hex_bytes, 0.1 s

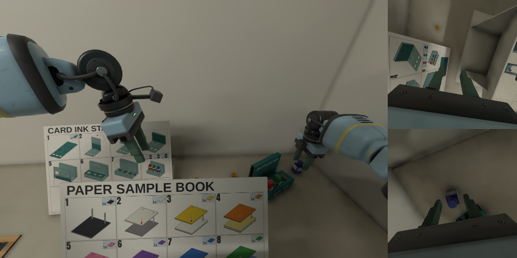R 467 445 470, 0 100 0, -3 0 -100, 52. L -138 247 302, 21 98 1, 5 1 -100, 38. Base. Head -3 30. Camera 503, 0 51 86, 100 0 0

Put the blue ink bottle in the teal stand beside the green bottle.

80080582980080080A871800800800800800800A6C800800800800800
